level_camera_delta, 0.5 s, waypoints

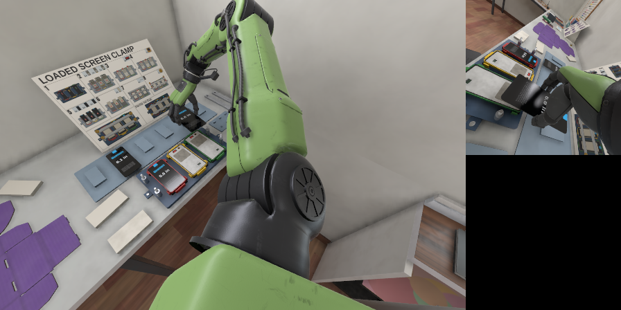R -181 461 543, -1 100 -2, -73 -2 -68, 68, tips 15 5 125, 23 88 125, 6 89 125, -10 43 56. Base. Head -68 53. Camera 557, 0 80 61, 100 0 0

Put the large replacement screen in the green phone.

R504497498500500501485t501512500i499494500m500495500r500500500 B416500502 E501500
